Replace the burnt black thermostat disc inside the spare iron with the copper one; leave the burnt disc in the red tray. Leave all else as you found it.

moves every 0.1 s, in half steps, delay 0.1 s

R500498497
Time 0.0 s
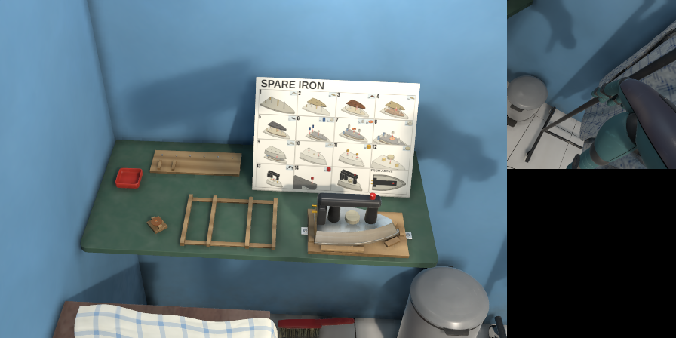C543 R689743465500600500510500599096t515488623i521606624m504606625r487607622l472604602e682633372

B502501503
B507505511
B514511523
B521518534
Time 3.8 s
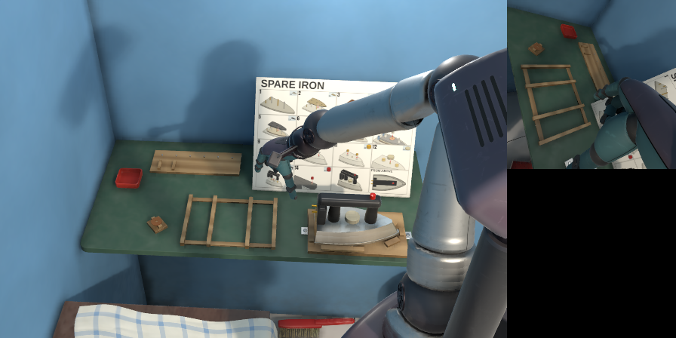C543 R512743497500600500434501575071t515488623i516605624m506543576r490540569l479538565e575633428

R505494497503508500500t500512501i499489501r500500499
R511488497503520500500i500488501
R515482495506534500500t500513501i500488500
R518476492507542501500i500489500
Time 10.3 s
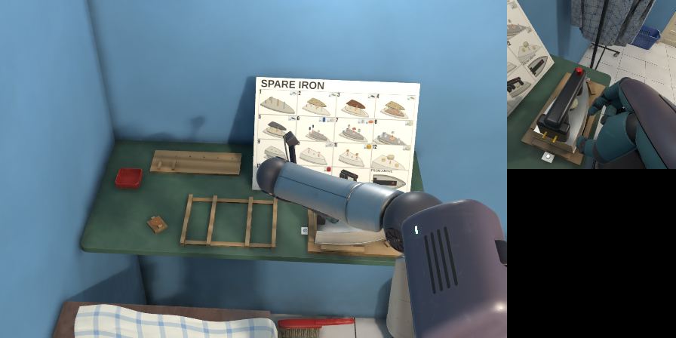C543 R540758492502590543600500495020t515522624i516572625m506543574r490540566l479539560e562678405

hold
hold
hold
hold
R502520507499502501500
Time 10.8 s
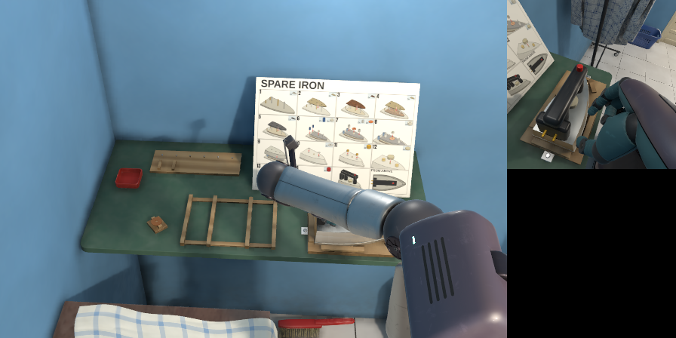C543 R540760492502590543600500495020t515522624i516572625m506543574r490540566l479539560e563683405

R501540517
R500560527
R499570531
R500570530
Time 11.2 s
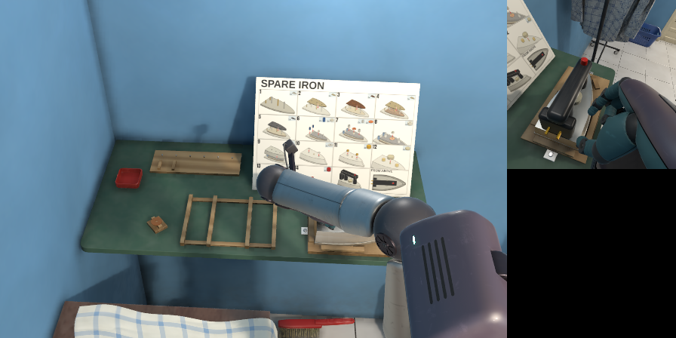C543 R540766495502591542600500494020t515522624i516572625m506543574r490540566l479539560e559683407

R503566527
R504556522
R504548520
R505532512
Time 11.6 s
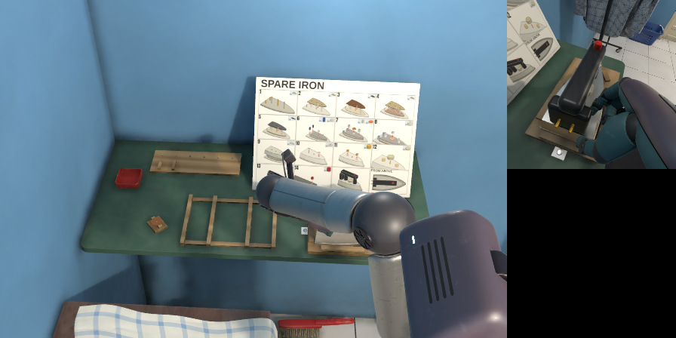C543 R540777499502591542600500494020t515522624i516572625m506543574r490540566l479539560e552686413

hold
hold
hold
Ri499500500
R501504501
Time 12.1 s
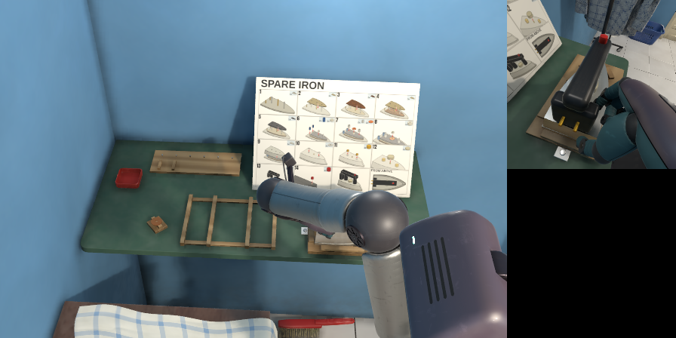C543 R540780500502591542600500494020t515522624i515571625m506543574r490540566l479539560e550687415

R501506501i499500501
R501510501
R501500499i499501501
hold
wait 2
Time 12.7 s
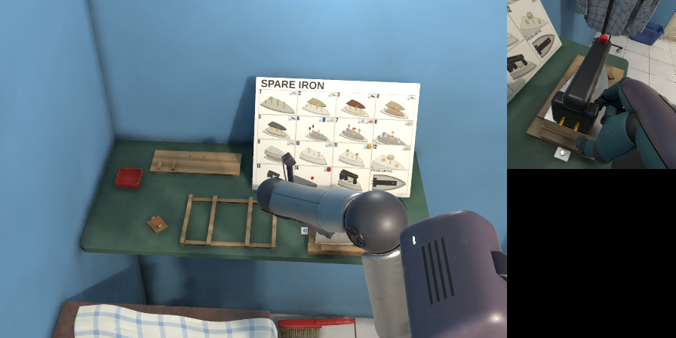C543 R540780500503591542600500494020t515522624i515570626m506543574r490540566l479539560e549687415

Ri499502500
hold
Rt500504500i500494500
Ri500494500
Rt500504500
Rt500504500i500492499
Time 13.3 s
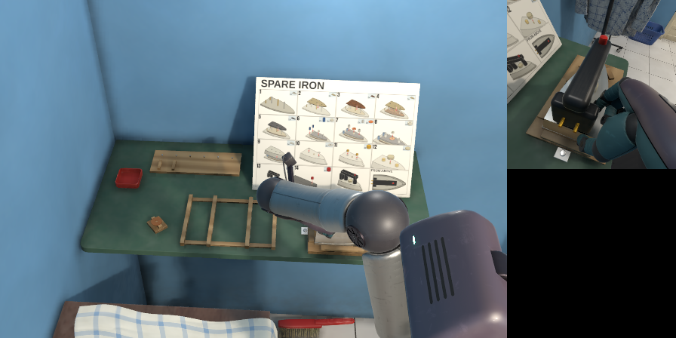C543 R541780500503591542600500494015t515525624i515568626m506543574r490540566l479539560e550687415

hold
Rt500503500i501494500
Rt500503500i500499500
Rt500499500i500498500
Rt501514496i502484494m500500498r500500498l500500498
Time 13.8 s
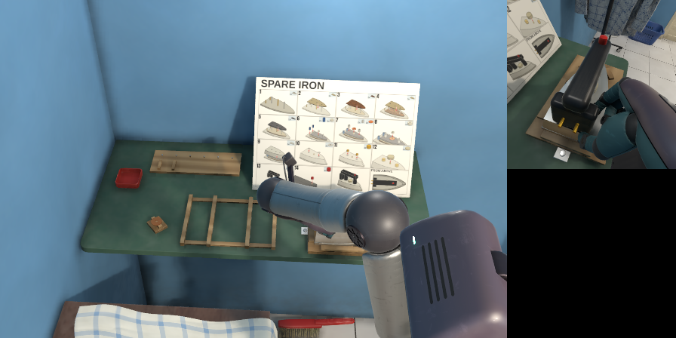C543 R541780500503591542600500494009t515529624i515563626m506543574r490540566l479539560e550687415

Rt502528489i505470487m500500497r500500497l501500497
Rt504536483i507463480m500500497
R501498499500500508500i507465481m500500497r500500497l501501497
R503498500499500516500t504536483i507464480m500500497r500500497
R506496500500500521500t504535484m500500497l501500498
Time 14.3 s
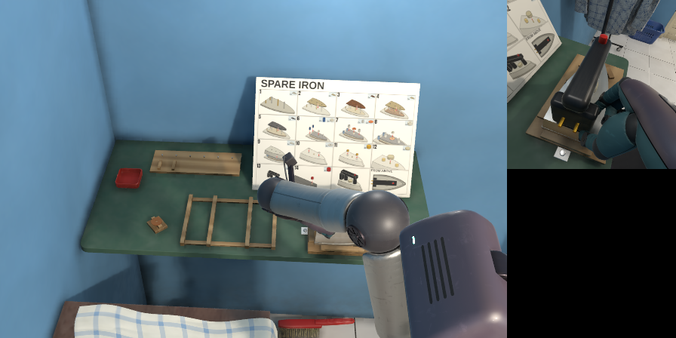C543 R541780500501591542600502494006t516531624i516561625m506544571r490540563l479540556e550687414

R506496500501498523500m500500497r500500497l500500498
R504496498503498524500
R504496498503500524500t505537482i507465481m500500497r500501497l500500498
R506498500501500525500t504530488i505472487m500500497r500501497l500501498
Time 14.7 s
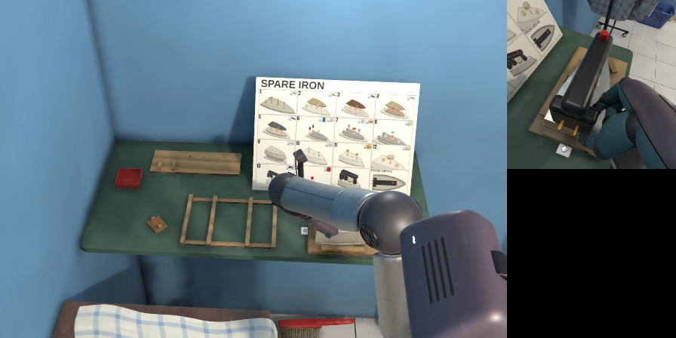C543 R541779500490590543599514494007t515530624i516560625m506544567r490540560l479540554e555685412

R506496500501500523500t504523492i504479492m500500497l500501498
R506492500501500517500t504527489i504475489m500500497l500501498
R503488500t505532487i504472487m500501498r499501499l500501499
Rt504536484i503469485l500501499
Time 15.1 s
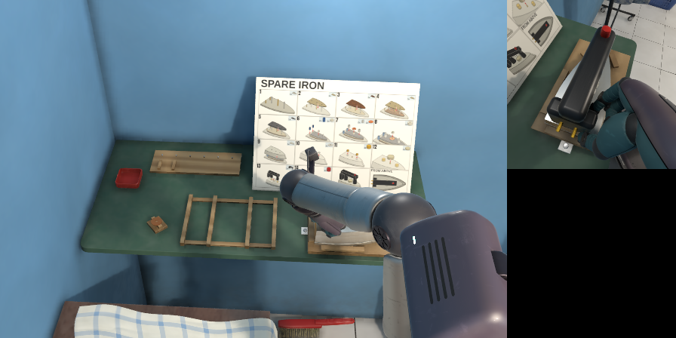C543 R541778500480588543597525494008t515529624i517560625m506544563r490541557l478541551e560683410

Rt505534485i504472486m500501499
Rt506535484i505470485r500502499
Rt507539481i506467482
Ri506467483
Rt506537483i505469484
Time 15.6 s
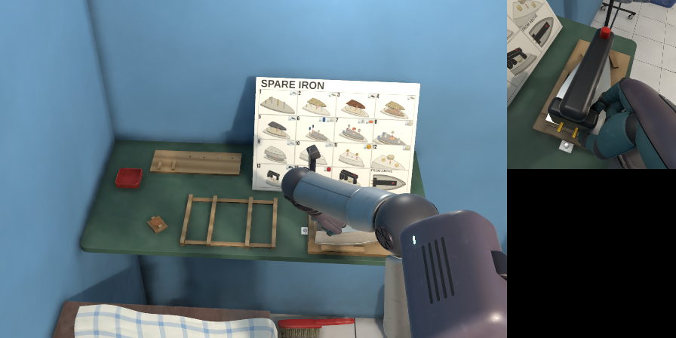C543 R541777500480588543597525494008t515529624i517559625m506545562r490543556l478542551e560683409

Rt503519494i502484494
Rt500499500i501500500
Rt500498500i500502500
Rt500496500i500504500
Rt501495499i500507500m500499503r500499502l500499502
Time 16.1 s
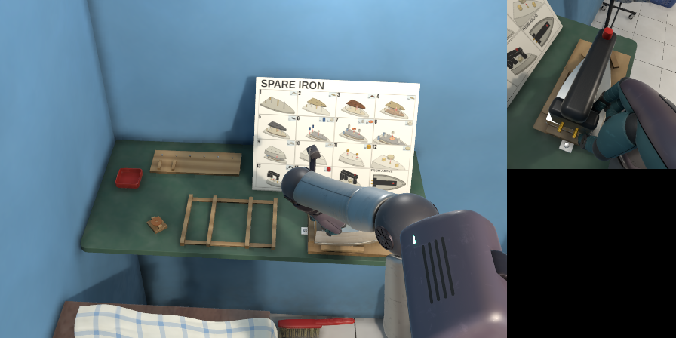C543 R541778500480588543597525494012t514527625i516562625m506545562r490543556l478542551e560683409

Rt501496500i500507500m500498507r500498506l500499503
Rt501499500i499505500m500499509r500499504l501497504
Rm500499507r500498506l501498505
R500480492500500492500m500500505r500499505l500500503
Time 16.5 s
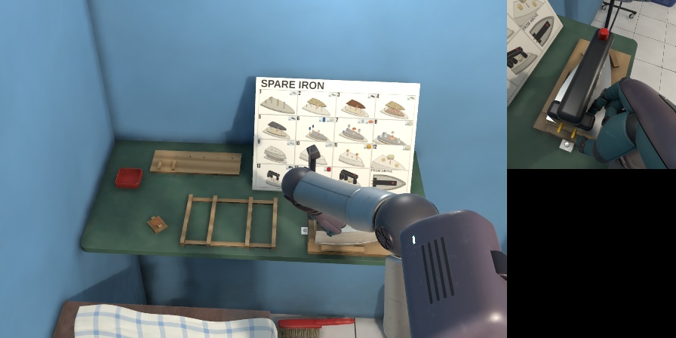C543 R541778500479588543597526494018t515523624i516569625m506543570r490542560l478540554e560683409

R498452482499500477500t500501500l500500503
R494426471499498465500
R492414466498500458500m500501501r500500502l501499502
R494428471498500463500r500500501l501500502
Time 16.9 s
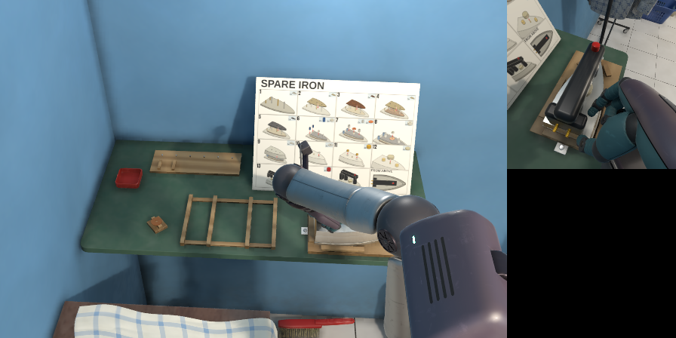C543 R541770497490590543599513495017t515524624i515570625m506543573r490540565l478539558e561683408

R498454482
hold
hold
hold
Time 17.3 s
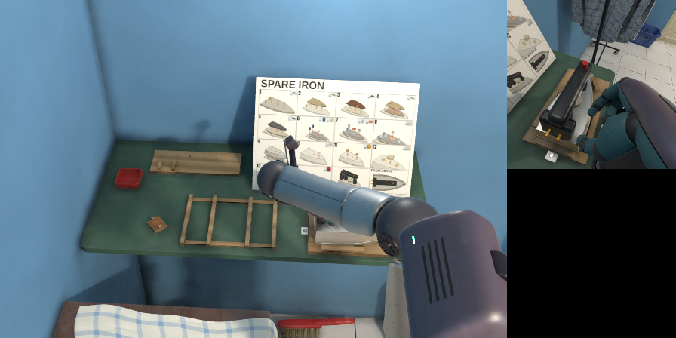C543 R541763494502591542600500494018t515524624i515570625m507544574r490540566l479539560e560683407

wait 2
Rt500495501i500506502m499500506
Rt499484502i500518502m499505524
Rt500472500i504525501m498528544
Rt500470498i507528498m498550544
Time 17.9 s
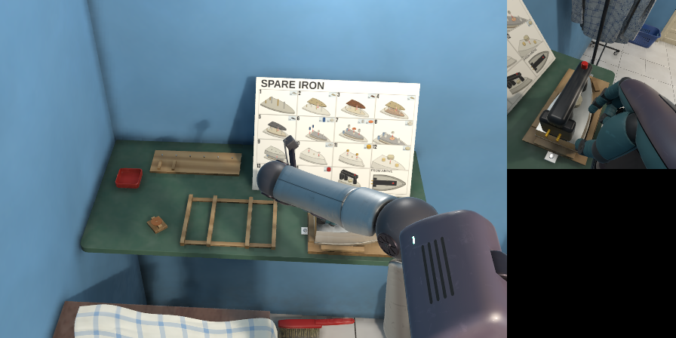C543 R541763494502591542600500494033t515515626i515581627m507545589r490540566l479539560e560683407

Rt501478497i506520497m500556527
Ri505511498m503539508
Rt500496499m502519500
hold
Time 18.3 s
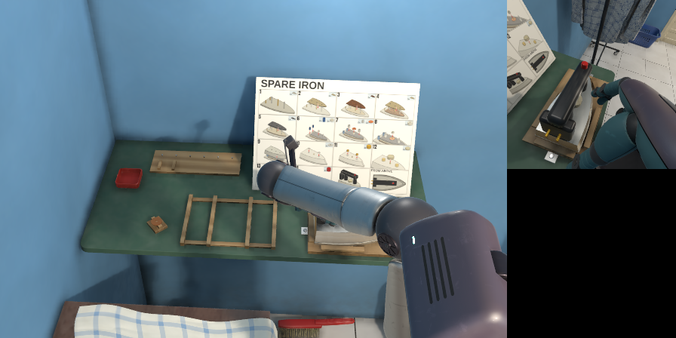C543 R541763494502591542600500494096t515488623i523605625m505605626r490540566l479539560e560683407

R503496500t500506501i501493501m501493499
R504488501499494499500t500511502i500488501m501488500
R507478504495486493500t500513501m500489500
R512476508491472489500t500512500m500488500
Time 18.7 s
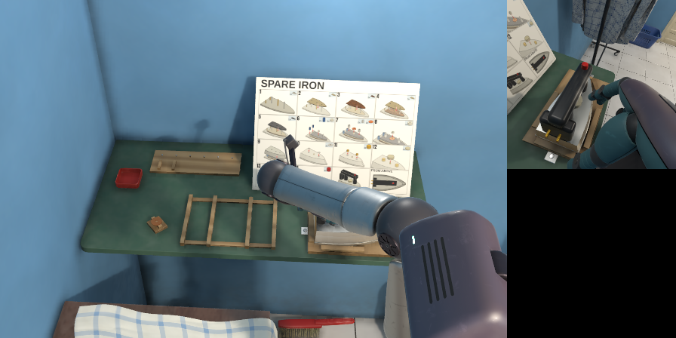C543 R541761495502591541600499497081t515498625i523593627m506596625r490540566l479539560e561683407

R518480513486458482500t500510500i500494499m500488500
R522486517483446480500t500511500i500491500m500488500
R525490520480436477500t500512500i500490500m500488500
R528492520480432477500t500510500i500490500m500495500
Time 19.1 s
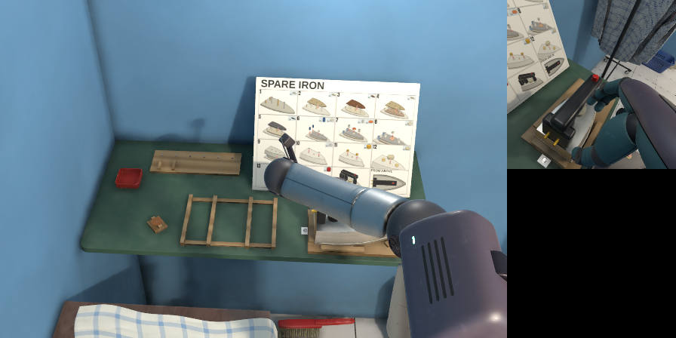C543 R543759497502594535598491519060t515509625i523586626m506583626r490540566l479539560e564682405

R530494521479428479500t500502500i500497500m500495500
R530494521479428481500t500502500i500495500
R528494520479426484500t500503499i500498499m500496499
R528494520479426484500t501517497i500491499m500491498r500500498l500500498
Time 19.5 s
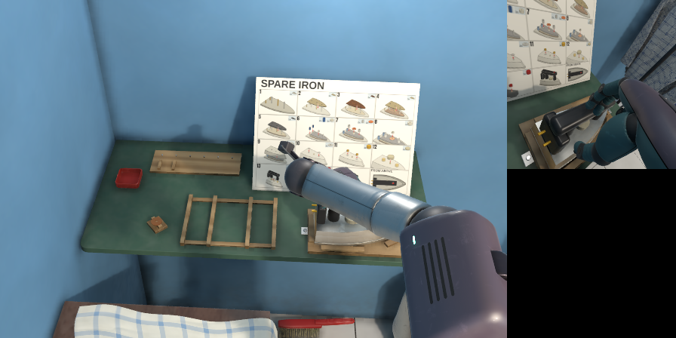C543 R547758500501597523581485557047t515515625i523579626m506577625r490540566l479539560e571682401

R527492521479426487500t500507499i500495499m500496499r500500499l500500499
R528494522481426488500t499497500i501500500m500502500r500500501l500500501
R528494522481426491500m500505501r500500501l500500501
R530494521481426494500m500504501
